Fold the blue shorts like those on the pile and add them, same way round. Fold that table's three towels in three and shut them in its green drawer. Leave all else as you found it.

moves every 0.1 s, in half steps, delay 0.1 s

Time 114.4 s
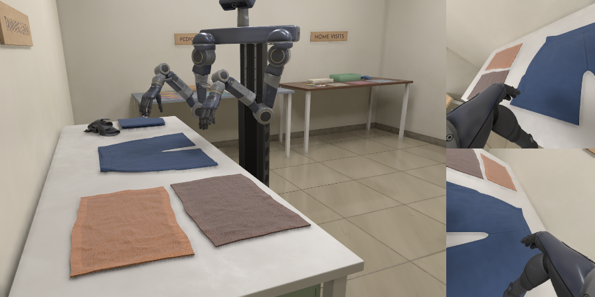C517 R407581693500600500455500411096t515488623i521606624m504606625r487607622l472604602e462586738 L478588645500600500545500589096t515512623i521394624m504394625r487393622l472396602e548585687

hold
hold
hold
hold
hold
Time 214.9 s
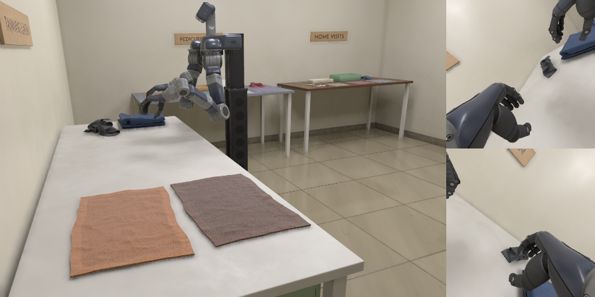C517 R392576754452587491417452473050t515515625i521579625m504579625r487580621l473582610e436590830 L402582688459591507584541465042t515482624i521425625m504425625r488424622l472422609e490588716

R435492554496478500500 L475500523497508492500
R433494552496480500500 L473502525497508492500
R431494550496480500500 L471502525497508492500
R432496548496480500500 L471502527497508490500
R432496544496480500500 L470502529495508489500
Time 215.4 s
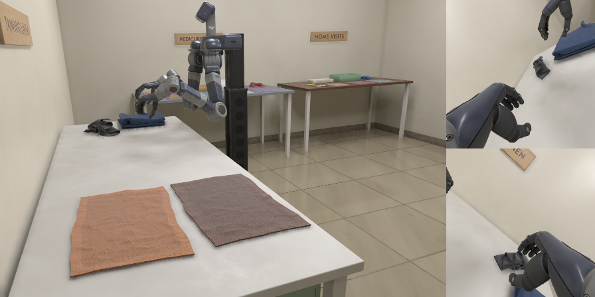C517 R373575767456587479423451459050t515515625i521579625m504580625r487580621l473582610e441594843 L394583694468594507585532458042t515482624i521425625m504425625r488424622l472422609e486585709

R432498542496478500500 L468502528495508491500
R433500540496478501500 L468502530495510493500
R431502538496478501500 L466504530495512493500
R431508534498476502500 L464508534493514491500
R430514532498474502500 L459510535489516493500e465474472
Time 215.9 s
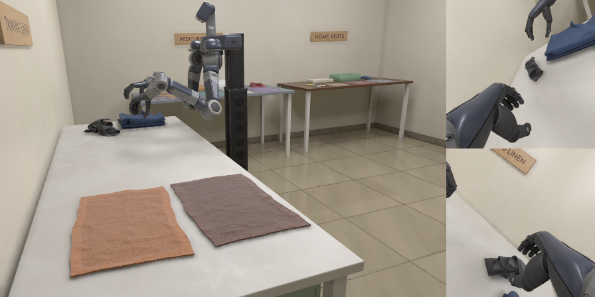C517 R354575777461586468434450445050t515515625i521579625m504580625r487580621l473582610e437593846 L385585702477597505582522447042t515482624i521425625m504425625r488424622l472422609e479580702

R428522529498474502500 L457512539487518492500
R428528527496476501500 L455514541487518492500
R427532523496476503500 L450516544489518493500
R425538523498474504500 L448518546489516493500
R425542519498474502500 L448520548489516493500
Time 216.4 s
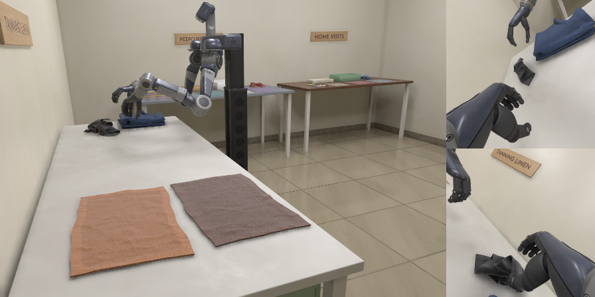C517 R333584783469585457449447432050t515515625i521579625m504580625r487580621l473582610e424589849 L371590713485599497573509432042t515482624i521425625m504425625r488424622l472422609e465573697

R428544515498476502500 L448520548489518493500
R442536511498480502500 L457516539491514495500
R459526509498486502500 L468512528494510497500
R481512506 L486506514
hold
